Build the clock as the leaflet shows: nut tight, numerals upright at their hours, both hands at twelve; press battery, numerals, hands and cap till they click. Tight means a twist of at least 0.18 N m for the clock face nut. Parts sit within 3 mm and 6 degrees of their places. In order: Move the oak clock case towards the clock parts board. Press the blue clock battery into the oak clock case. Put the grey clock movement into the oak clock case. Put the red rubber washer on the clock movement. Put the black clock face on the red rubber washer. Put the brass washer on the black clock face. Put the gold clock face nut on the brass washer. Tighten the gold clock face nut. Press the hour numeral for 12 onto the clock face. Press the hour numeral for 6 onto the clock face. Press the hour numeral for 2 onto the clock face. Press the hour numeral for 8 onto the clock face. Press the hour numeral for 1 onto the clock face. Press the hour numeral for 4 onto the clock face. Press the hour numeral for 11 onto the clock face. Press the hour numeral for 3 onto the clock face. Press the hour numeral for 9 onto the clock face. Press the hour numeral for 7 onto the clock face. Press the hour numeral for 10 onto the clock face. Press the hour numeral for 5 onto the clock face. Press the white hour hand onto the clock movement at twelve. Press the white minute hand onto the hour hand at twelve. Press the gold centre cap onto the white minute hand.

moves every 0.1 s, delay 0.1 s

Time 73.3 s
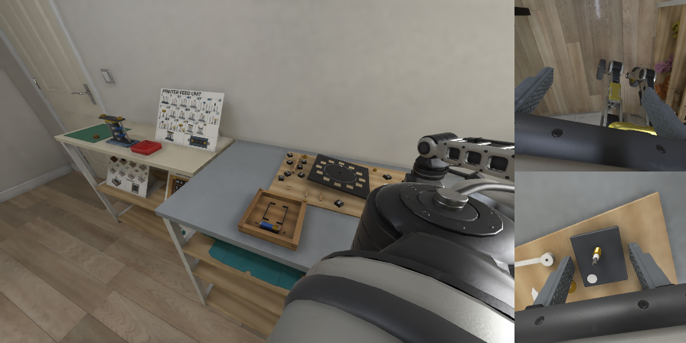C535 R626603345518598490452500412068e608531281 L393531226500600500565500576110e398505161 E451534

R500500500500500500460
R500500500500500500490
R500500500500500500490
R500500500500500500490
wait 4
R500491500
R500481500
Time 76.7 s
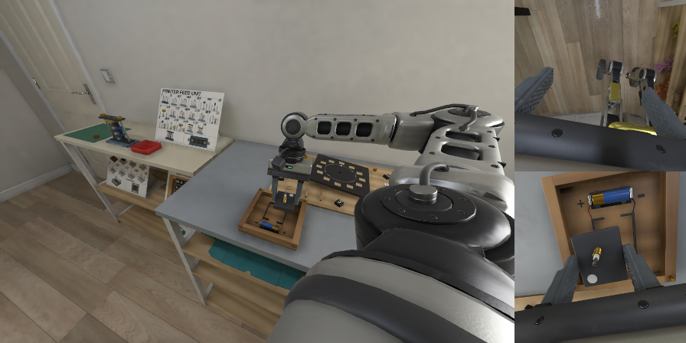C535 R518591342494598481405501532055e587531323 L393531226500600500565500576110e398505161 E451534

R493508500
R498503500
hold
hold
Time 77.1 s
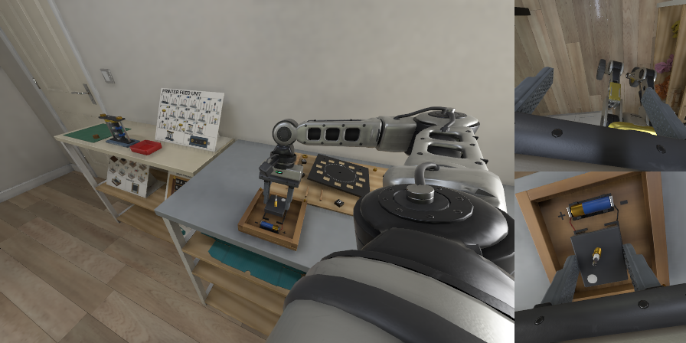C535 R514595342493598481407501537055e584533326 L393531226500600500565500576110e398505161 E451534

R501504500
R501509500
R500511500
R500510500
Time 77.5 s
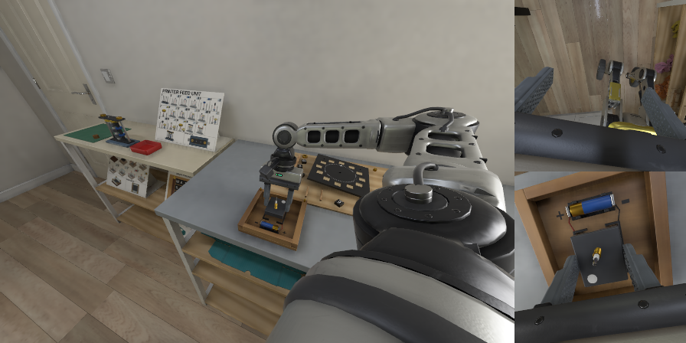C535 R514597342493598481407501537055e584533326 L393531226500600500565500576110e398505161 E451534

R500508500
R500506500
hold
hold
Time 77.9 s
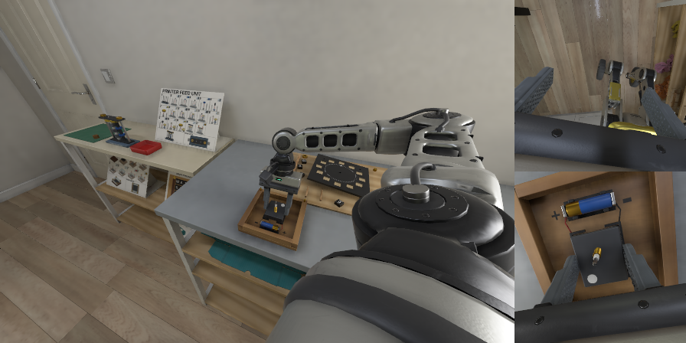C535 R514601342493598481407501537055e584533326 L393531226500600500565500576110e398505161 E451534

hold
R500501500
R500503500
R500503500
hold
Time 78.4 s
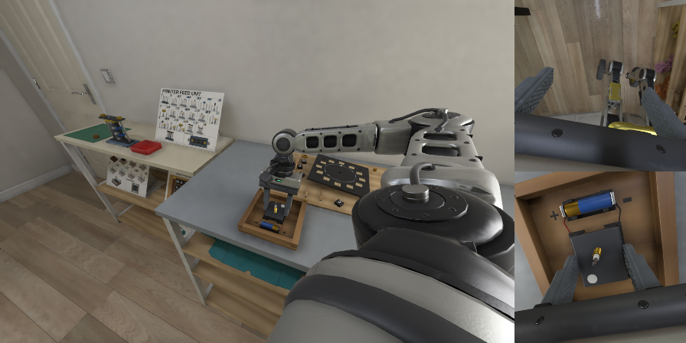C535 R514601342493598481407501537055e583533326 L393531226500600500565500576110e398505161 E451534

hold
R500501500500500500514
R500501500500500500507
hold
hold
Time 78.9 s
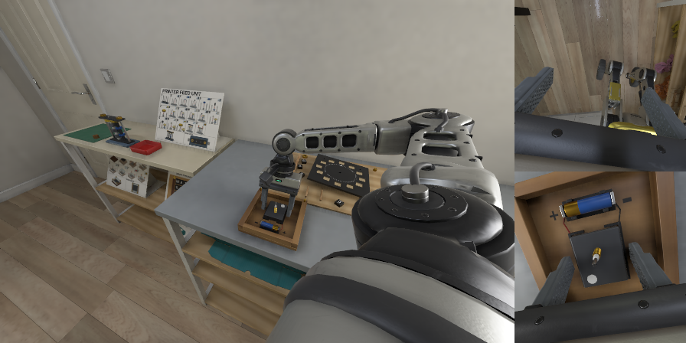C535 R514602342493598481407500537065e583533326 L393531226500600500565500576110e398505161 E451534

hold
hold
R500492500
R503483501
R516479504500503499500
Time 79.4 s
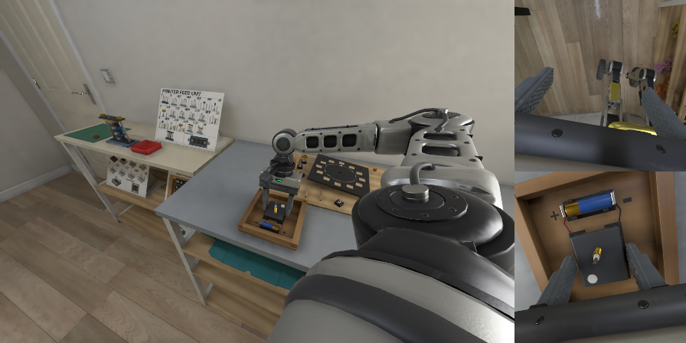C535 R514601342493598481407501537062e584533326 L393531226500600500565500576110e398505161 E451534

R531480507501507498474
R547487511502511497500e526488470
R557495513502513497500e526488465
R561499515502513497500e524489464
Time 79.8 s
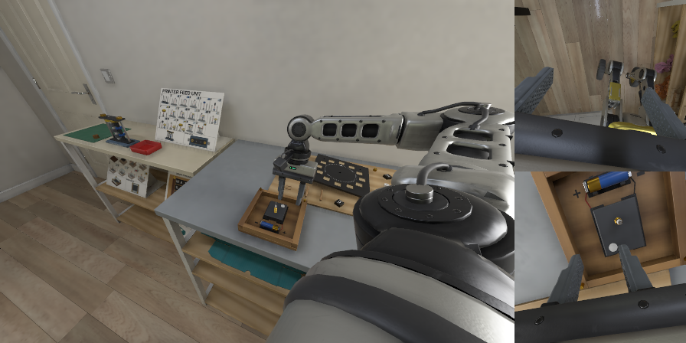C535 R523593344493598483410502544045e592529318 L393531226500600500565500576110e398505161 E451534

R562500515503513496500
R562501515503514496500
R562501514503514496500
R562501514503514497500
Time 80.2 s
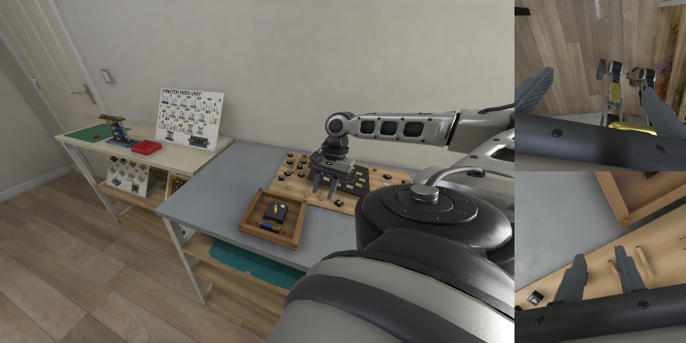C535 R554592351495599488423504564036e600524303 L393531227500600500565500576110e398505161 E451534

R561500515503514497500e507498481
R561500515503514497500
R562501515503514497500
R562501515504514497500
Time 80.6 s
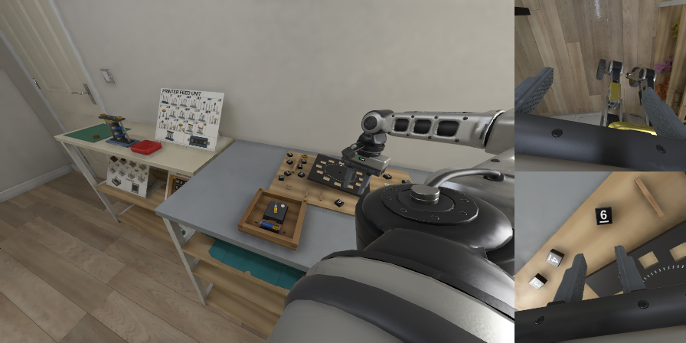C535 R577592357497600493436504577036e604522295 L393531226500600500565500576110e398505161 E451534

R559503514504513498500
R552507513503511498500
R542511511502509498500
R523515507502506499500
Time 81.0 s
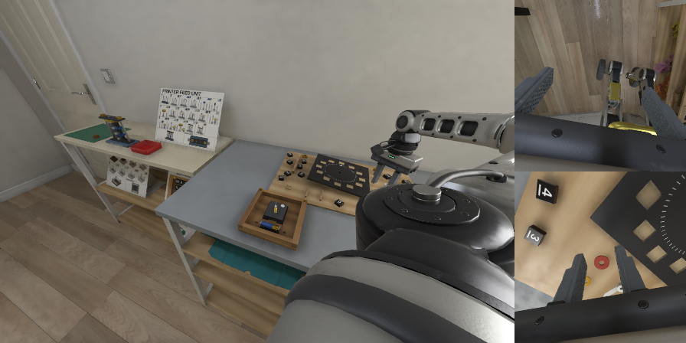C535 R607594364499600498455501589036e604523295 L393531227500600500565500576110e398505161 E451534

R507516503
R500510501
hold
hold
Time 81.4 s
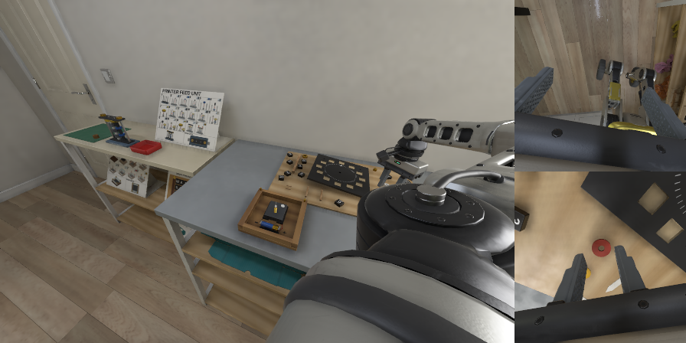C535 R613600366500600500460500592036e603526297 L393531226500600500565500576110e398505161 E451534

hold
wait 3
R499500501
hold
hold
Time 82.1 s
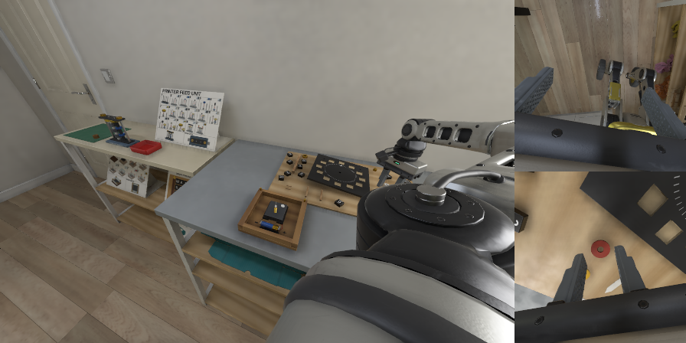C535 R613600366500600500460500592036e603526297 L393531226500600500565500576110e398505161 E451534

hold
R500506500
R500512500
R500513500
R500511501
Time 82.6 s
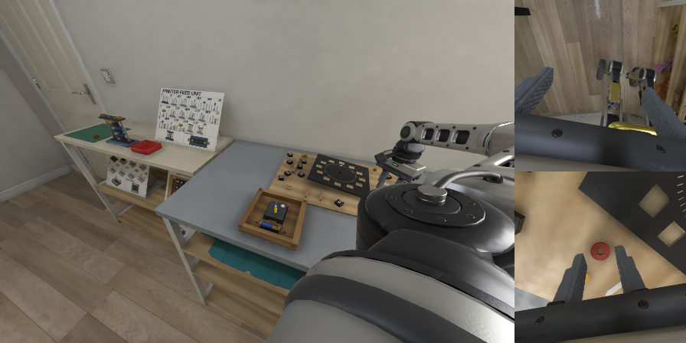C535 R613602366500600500460500592036e603526297 L393531227500600500565500576110e398505161 E451534

R500506500
hold
hold
R500500500500500500464
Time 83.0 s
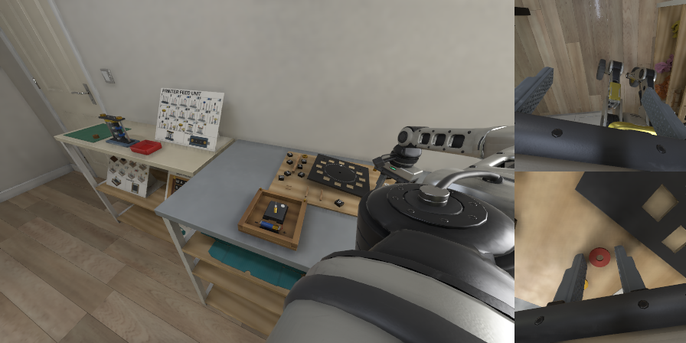C535 R613605366500600500460500592036e603527298 L393531227500600500565500576110e398505161 E451534

hold
hold
hold
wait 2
R500491500
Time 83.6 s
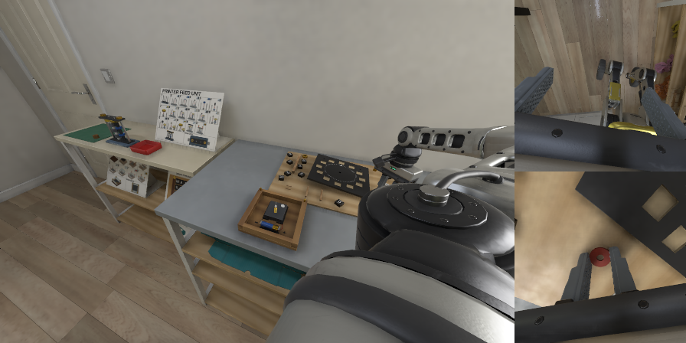C535 R613605366500600500460500592024e603527298 L393531226500600500565500576110e398505161 E451534

R499480500
R495472498
R487469496e503492490
R468475491
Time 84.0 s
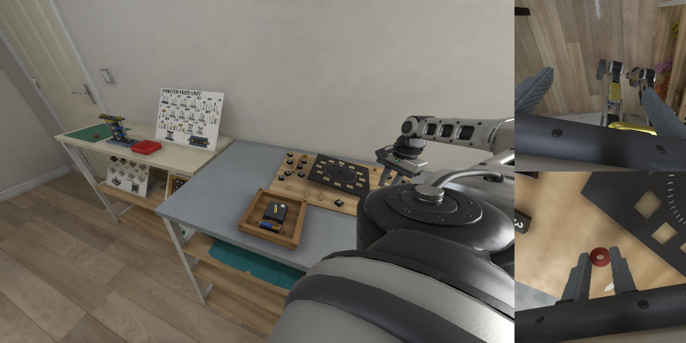C535 R612598366500600500460500592024e603525296 L393531226500600500565500576110e398505161 E451534

R448483487
R438490484
R435494483
R434495483
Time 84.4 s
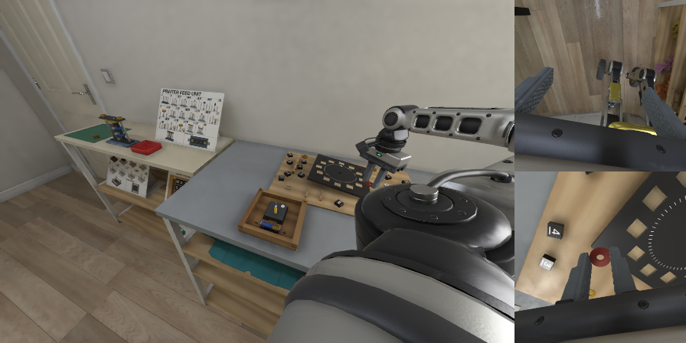C535 R589589360501600500460500592024e605520291 L393531227500600500565500576110e398505161 E451534

R433495483e497500509
R433495483
R433495483
R434496483
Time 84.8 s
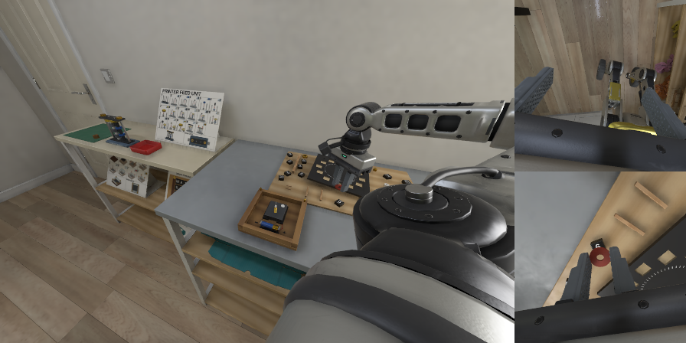C535 R560586352501600501460500592024e603519294 L393531226500600500565500576110e398505161 E451534

R434496483
R434496483e481517542
R437496484
R445498486
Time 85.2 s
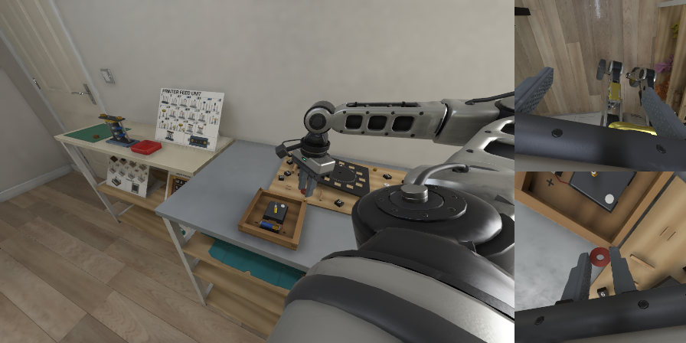C535 R531584344500600500460500592024e597523310 L393531227500600500565500576110e398505161 E451534

R456502488
R470506492
R482509496
R492506498
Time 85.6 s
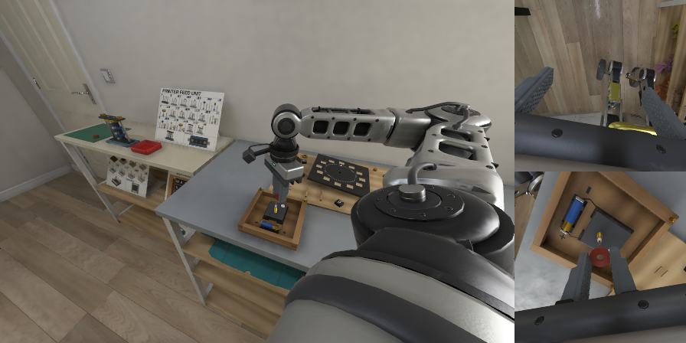C535 R514586340500600500460500592024e585531325 L393531226500600500565500576110e398505161 E451534

R498502499
hold
hold
hold
R500507500
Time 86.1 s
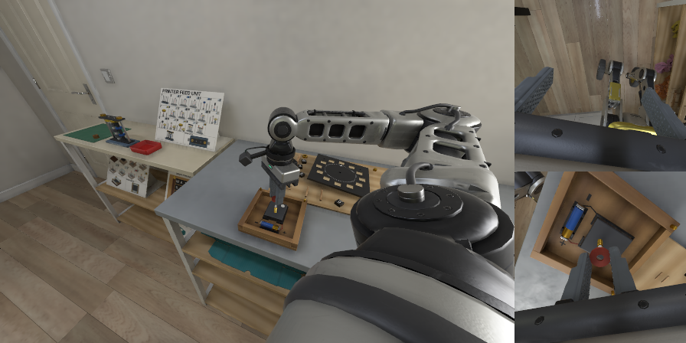C535 R513587339500600500460500592024e584532326 L393531226500600500565500576110e398505161 E451534

R500513500
R500516500
R500515500
R500512500
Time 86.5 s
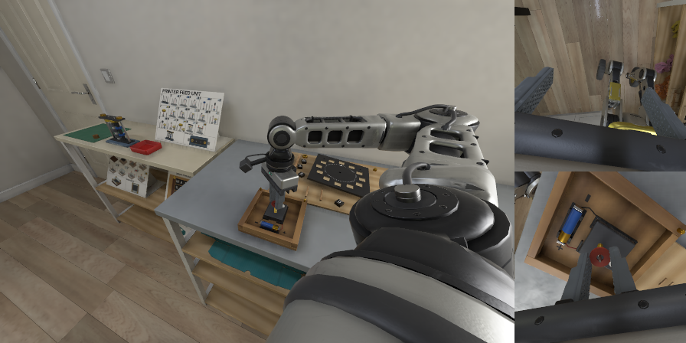C535 R513592339500600500460500592024e584532326 L393531226500600500565500576110e398505161 E451534

R500508500
hold
R500501500
hold
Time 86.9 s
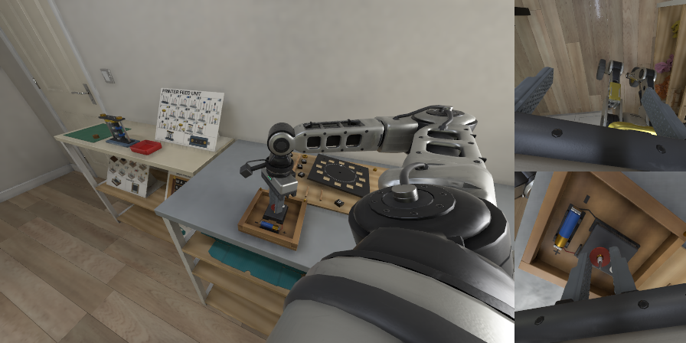C535 R513595340500600500460500592024e583532327 L393531226500600500565500576110e398505161 E451534

hold
R500506500
R500512500
R500511500
R500508500
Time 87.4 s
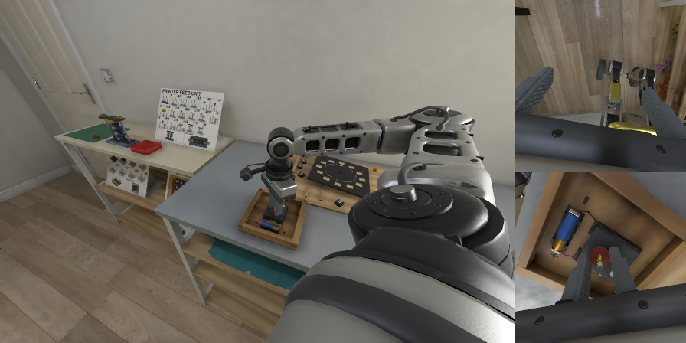C535 R513598340500600500460500592024e583532327 L393531226500600500565500576110e398505161 E451534

hold
hold
hold
R500501500500501500514
R500501500500501500508
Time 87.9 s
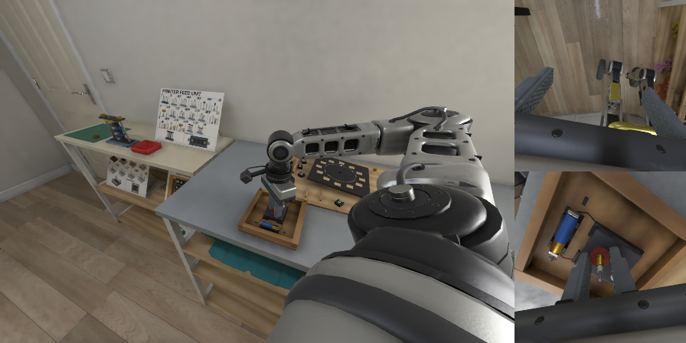C535 R513600340500600500460500592024e583533327 L393531227500600500565500576110e398505161 E451534

R500501500500500500500
hold
hold
hold
R500491500
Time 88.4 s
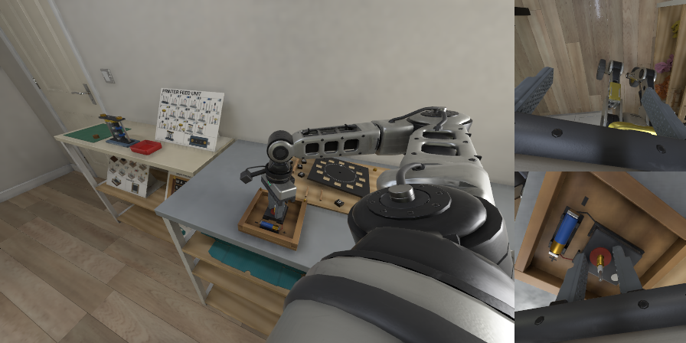C535 R513600340500600500461500592032e583533327 L393531227500600500565500576110e398505161 E451534

R501480501
R504471503
R509469508500500500540
R525479522500501501540
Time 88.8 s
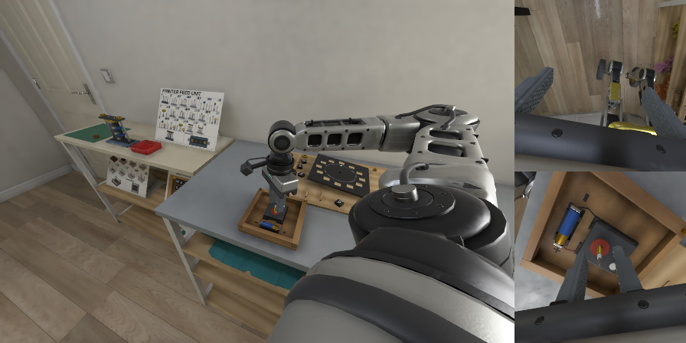C535 R513592340500600500461500592032e584531326 L393531226500600500565500576110e398505161 E451534

R541491536500502502540e522486475
R549500542500502502540
R551505544501502502534 L500500500
R552507545501502502500
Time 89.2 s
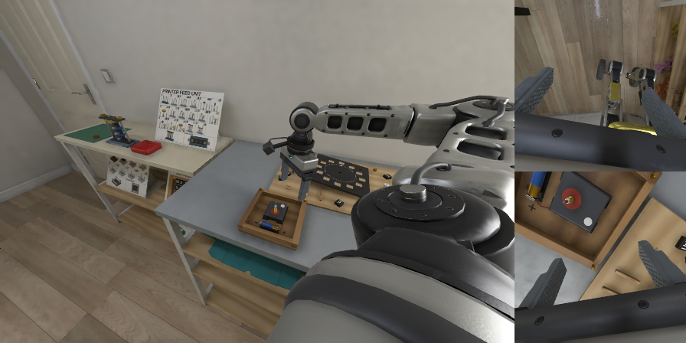C535 R529587354497600500463499593106e592526317 L393531227500600500565500576110e398505161 E451534

R553507545501503501500
R553507545501503501500
R551507545502502502500
R546510541
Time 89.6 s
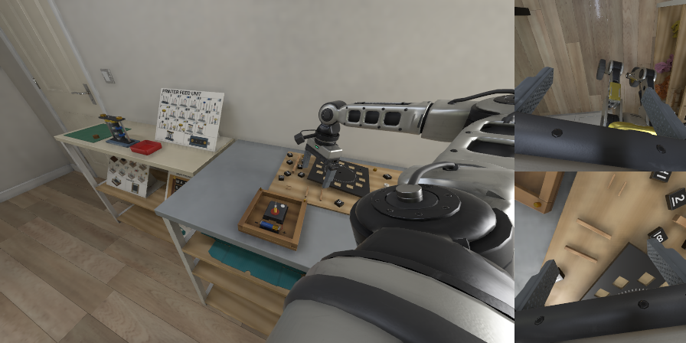C535 R552589374494600501467497594110e594524313 L393531226500600500565500576110e398505161 E451534

R539512534501502501500
R525515523
R512515512
R503510504
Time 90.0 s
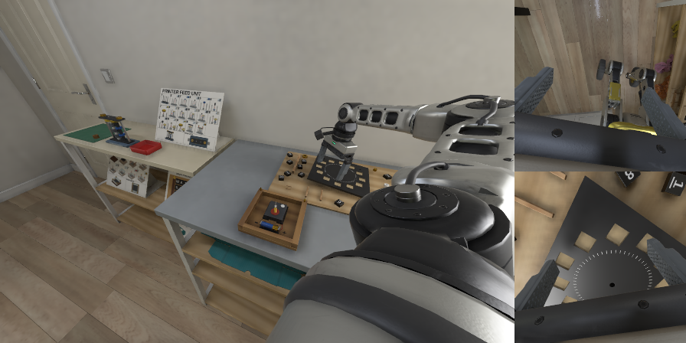C535 R569594388492600502469495595110e591527318 L393531226500600500565500576110e398505161 E451534

hold
hold
R500500500
R500501500
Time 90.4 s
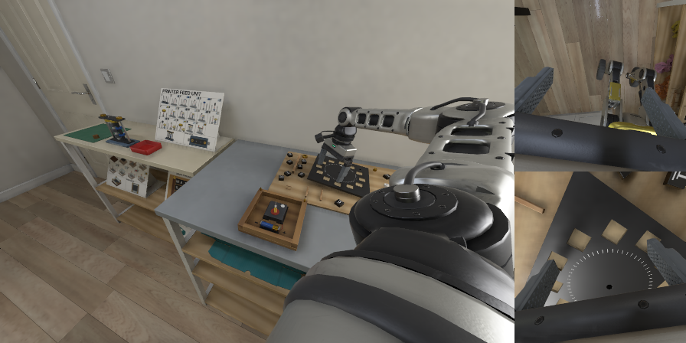C535 R570597389492600503469495595110e590527319 L393531226500600500565500576110e398505161 E451534

R500504500
R499508500
R499509501
R499508501
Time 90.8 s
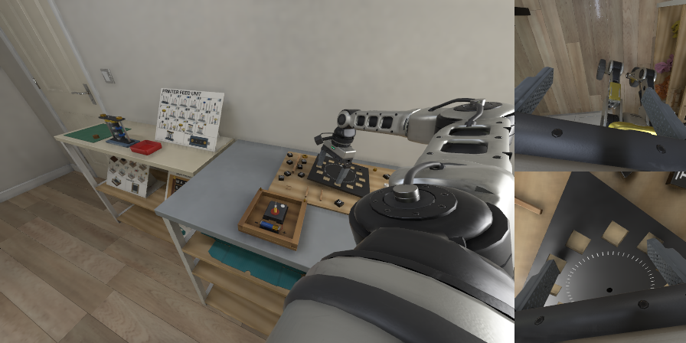C535 R570599389492600503469495595110e590528319 L393531226500600500565500576110e398505161 E451534

R499505500
hold
hold
hold
R500501500500500500484
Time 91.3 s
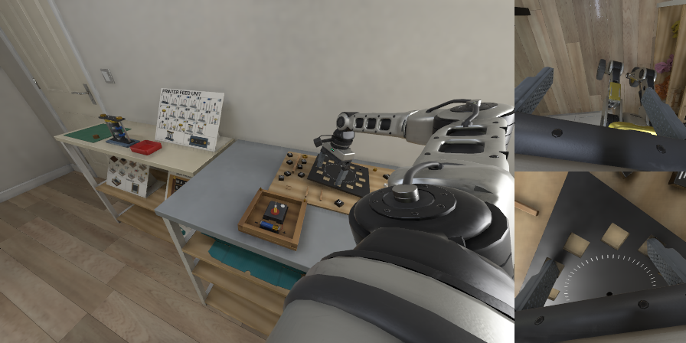C535 R570601390492600503469495595110e590528320 L393531226500600500565500576110e398505161 E451534

hold
hold
hold
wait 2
R500492500
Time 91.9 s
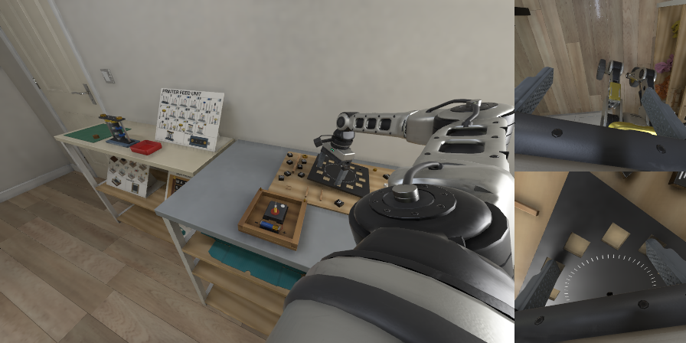C535 R570601390492600503469495595108e590528320 L393531226500600500565500576110e398505161 E451534

R498483499e504501495
R491475492
R481472483500499499500
R472477475500498498500
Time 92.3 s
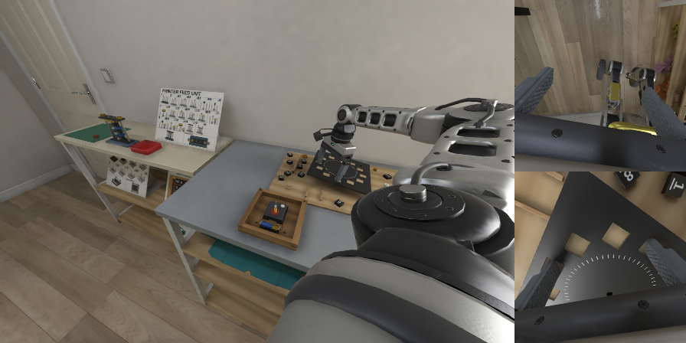C535 R567593387492600503469495595108e591528318 L393531226500600500565500576110e398505161 E451534

R465484469499498498500
R462489466499498498500
R461490466
R461491466499498499500
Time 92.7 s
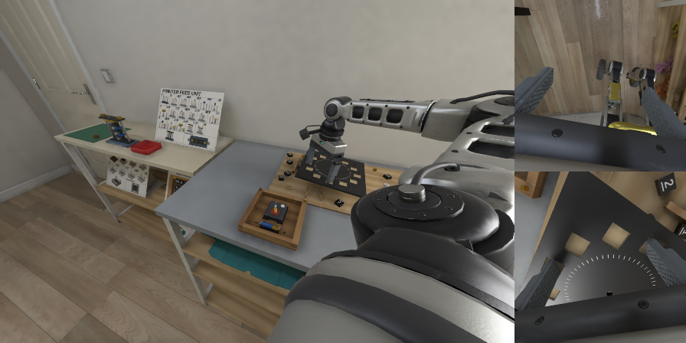C535 R551586373495600502466496594108e594524313 L393531226500600500565500576110e398505161 E451534

R461491466499498498500
R461491466499498498500
R461491466499498498500
R461492466499498498500e491511515
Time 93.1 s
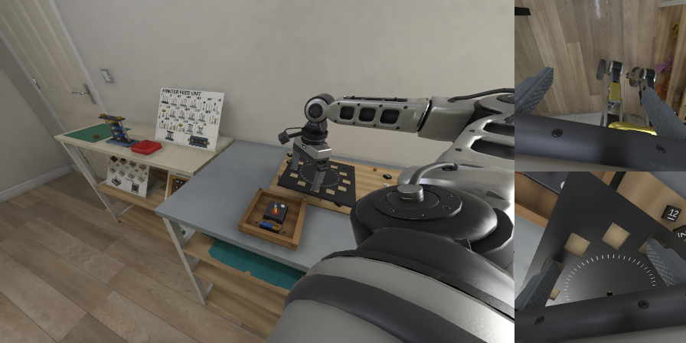C535 R534583358498600501464498593108e594524314 L393531226500600500565500576110e398505161 E451534

R461493466499498499500
R465495470499498499500
R471498474500498499500
R480504482500498499500
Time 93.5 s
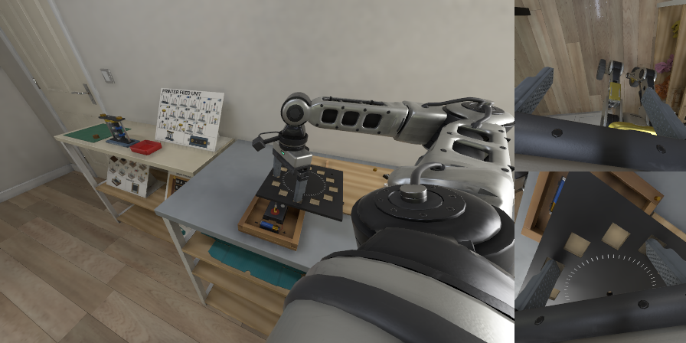C535 R519580344500600500462500592108e588528321 L393531226500600500565500576110e398505161 E451534

R488507489
R494505495
hold
R500499500500500499500
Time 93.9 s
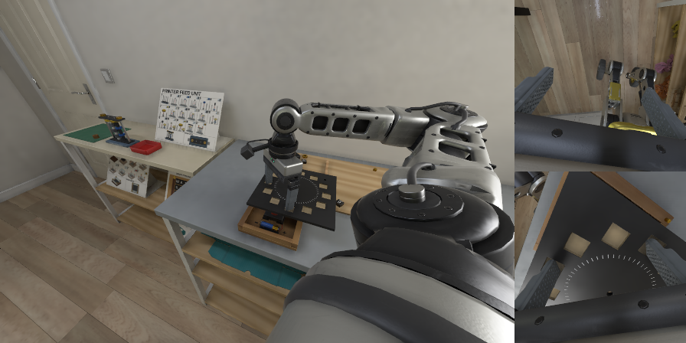C535 R514582340500600500460500592108e585531325 L393531226500600500565500576110e398505161 E451534

hold
hold
R493499497
R484499493
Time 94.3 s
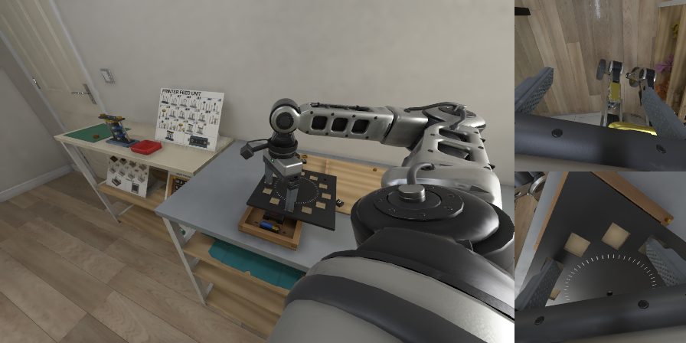C535 R513582340500600500460500592108e584531326 L393531226500600500565500576110e398505161 E451534

R475500489
R469501487501500499500
R474504489
R482509492
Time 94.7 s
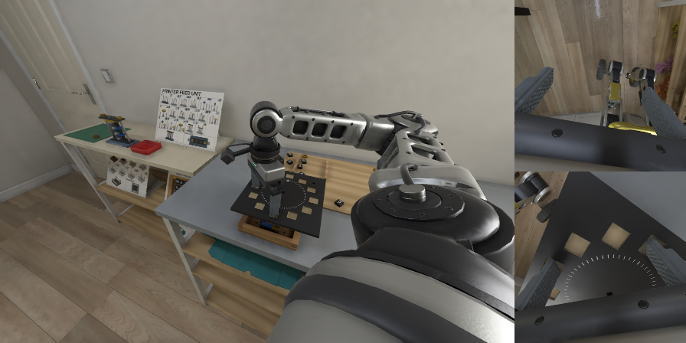C535 R504583336501600501460500592108e575537333 L393531226500600500565500576110e398505161 E451534

R492515496
R498518499
R500517500
R500514500
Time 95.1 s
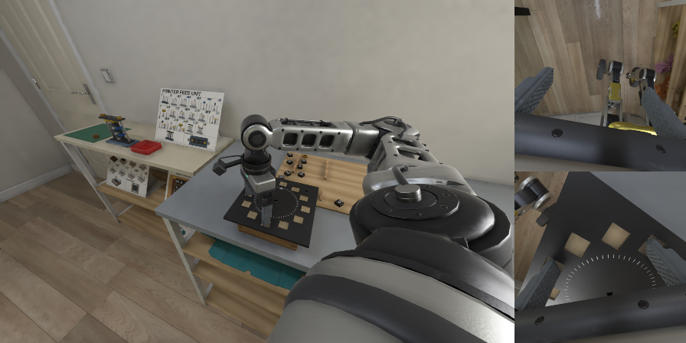C535 R499590334501600501460500592108e570540335 L393531226500600500565500576110e398505161 E451534

R500509500
R500506500
hold
R501500500
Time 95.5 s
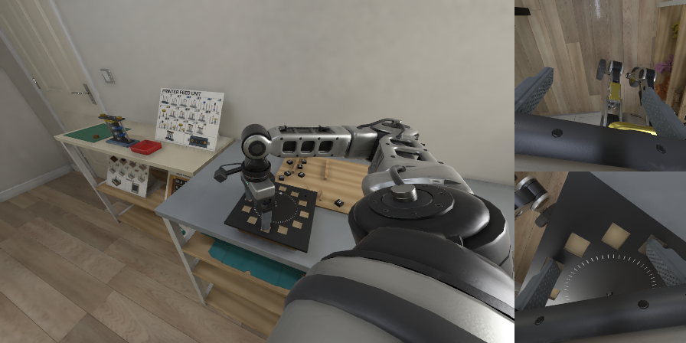C535 R499594334501600501460500592108e570541335 L393531226500600500565500576110e398505161 E451534

hold
hold
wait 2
R500501500
R500503500
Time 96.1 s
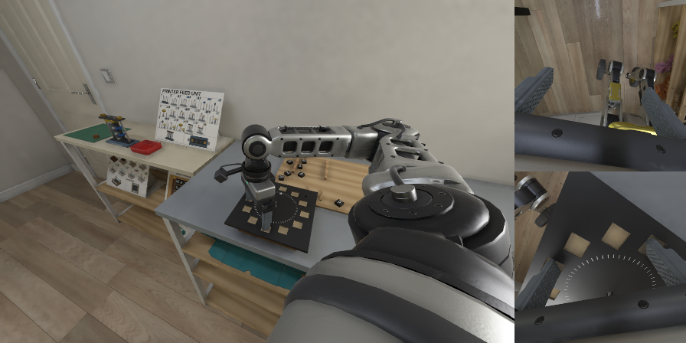C535 R499594334501600501460500592108e571541335 L393531226500600500565500576110e398505161 E451534

R500504500
R500504500
hold
hold
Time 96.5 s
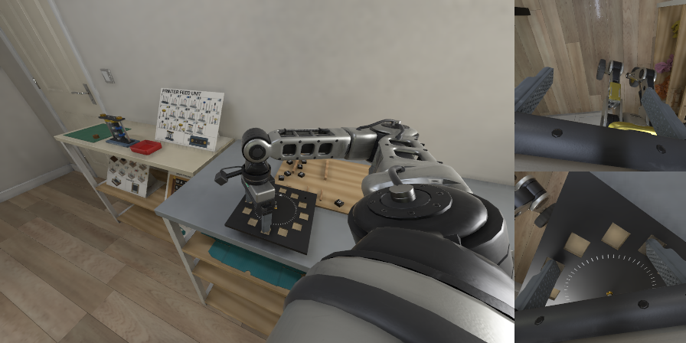C535 R499596334501600501460500592108e571541335 L393531226500600500565500576110e398505161 E451534

hold
R500501500
R500504500
R500505500
R500504500
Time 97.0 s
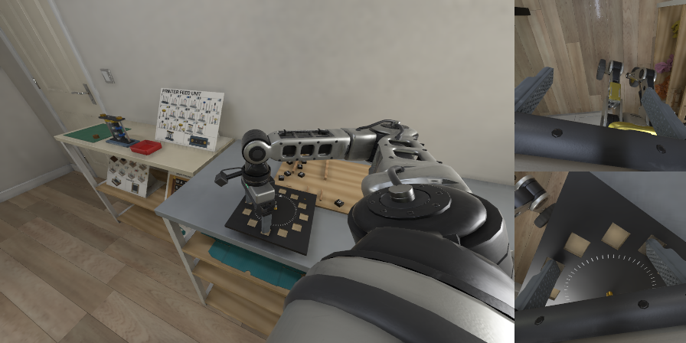C535 R499597334501600501460500592108e571542335 L393531226500600500565500576110e398505161 E451534

hold
hold
hold
R500502499500500500514
hold
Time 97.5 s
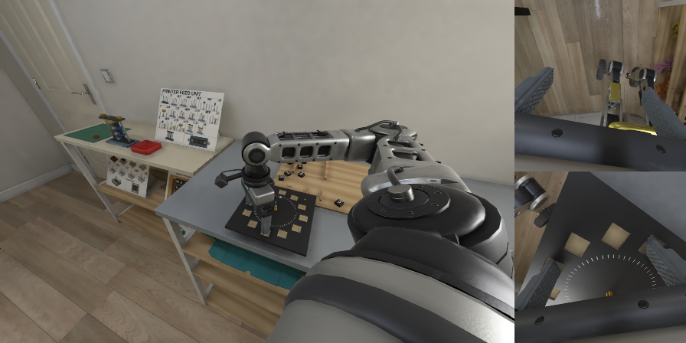C535 R499598334501600501460500592108e570542335 L393531226500600500565500576110e398505161 E451534

hold
hold
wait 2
R501492500
R505483501
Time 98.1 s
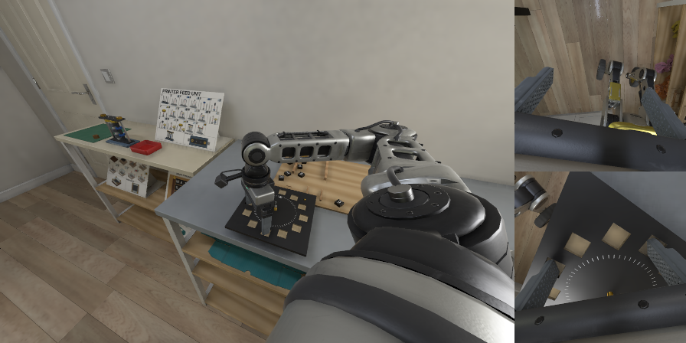C535 R499598334501600501460500592110e570542335 L393531226500600500565500576110e398505161 E451534

R522481505
R541486509500500500460
R556493512500500500460
R563499514500500500460e548462450
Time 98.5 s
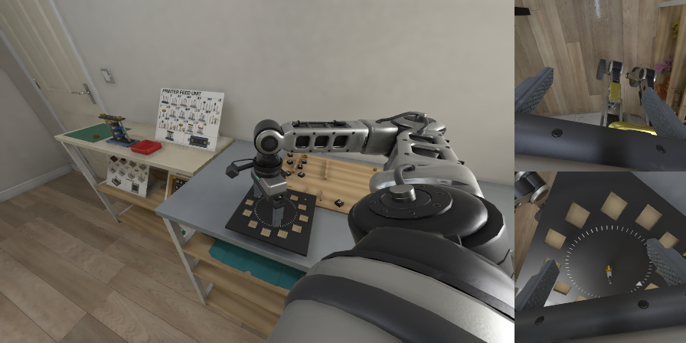C535 R509591336501600501460500592099e580534330 L393531226500600500565500576110e398505161 E451534

R566502514500500500462
R566503515
R567503515
R566503514
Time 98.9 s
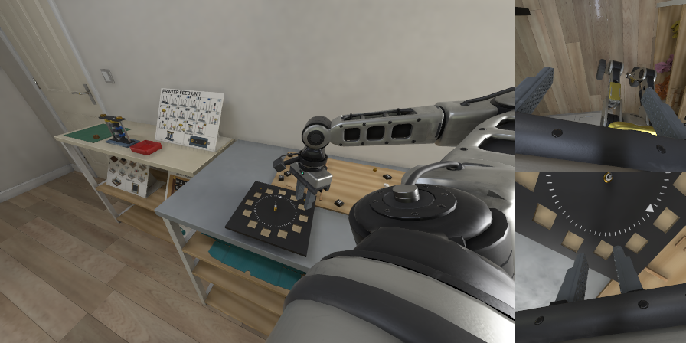C535 R537592342501600501460500592032e597519307 L393531226500600500565500576110e398505161 E451534

R566503514499499500500e511491466
R566503515e509498472
R566503515500500500500
R566503514
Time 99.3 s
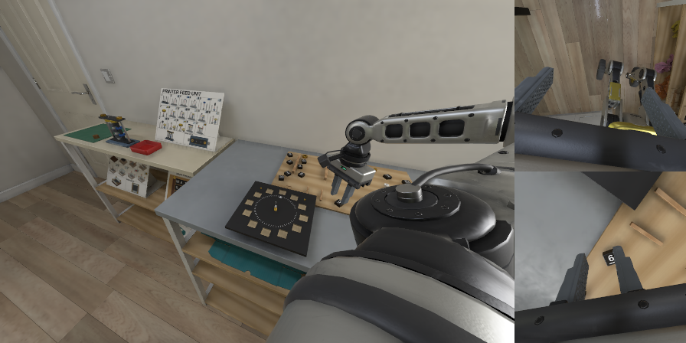C535 R566593349500600500460500592032e603514291 L393531226500600500565500576110e398505161 E451534

R566503514
R566503515
R565503515
R562504514
